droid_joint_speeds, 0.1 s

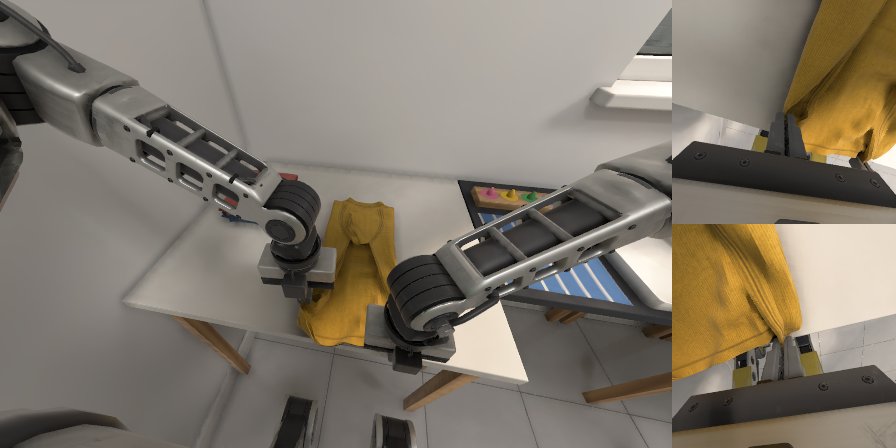R joints 100 18 -120 132 -100 66 -66, 251 -67 14, 0 -5 -100, -1 -100 5, 3. L joints 112 29 -125 128 91 -61 99, 310 105 49, 0 2 -100, 9 -100 -2, 3. Torso joints 301. Base. Camera 120 14 437, 70 12 -70, 17 -99 0

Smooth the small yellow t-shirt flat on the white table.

[0.09, 0.07, 0.06, 0.06, 0.10, 0.03, -0.05, 0.98, 0.14, -0.04, -0.13, 0.02, 0.16, 0.14, 0.01, 1.00, 0.005, 0.000, 0.000, 0.00]
